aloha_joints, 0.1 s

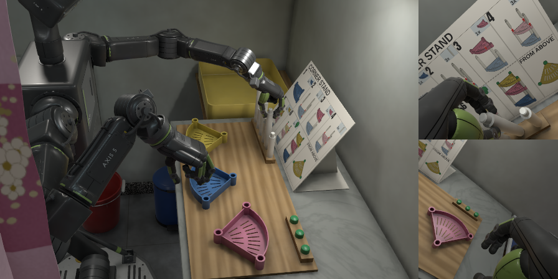R joints 27 85 8 133 85 -93 42, 354 -341 316, 0 0 -100, 100 0 0, 37, tips 15 21 124, 24 72 125, 6 73 125, -10 40 66, -22 39 60. L joints 83 24 -79 69 -126 69 -132, 667 125 175, 0 0 -100, -100 0 0, 16, tips 15 -31 124, 23 -62 125, 6 -61 125, -10 -40 59, -21 -40 54. Torso joints 441. Base. Camera 300 -1072 957, 11 80 -59, 99 -12 2
[1.449, 0.418, -1.374, 1.203, -2.191, 1.206, -2.308, 0.16, 0.015, -0.031, 0.124, 0.023, -0.062, 0.125, 0.006, -0.061, 0.125, -0.010, -0.040, 0.059, -0.021, -0.040, 0.054, 0.476, 1.475, 0.148, 2.321, 1.486, -1.618, 0.733, 0.38, 0.015, 0.021, 0.124, 0.024, 0.072, 0.125, 0.006, 0.073, 0.125, -0.010, 0.040, 0.066, -0.022, 0.039, 0.060, 0.441, 0.000, 0.000, 0.000]

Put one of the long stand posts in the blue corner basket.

[1.500, 0.433, -1.359, 1.259, -2.161, 1.275, -2.295, 0.01, 0.015, -0.037, 0.122, 0.023, -0.060, 0.125, 0.006, -0.058, 0.123, -0.011, -0.041, 0.058, -0.021, -0.040, 0.054, 0.475, 1.474, 0.150, 2.321, 1.486, -1.620, 0.733, 0.39, 0.015, 0.021, 0.124, 0.024, 0.073, 0.125, 0.007, 0.073, 0.125, -0.010, 0.041, 0.066, -0.021, 0.039, 0.059, 0.441, 0.000, 0.000, 0.000]
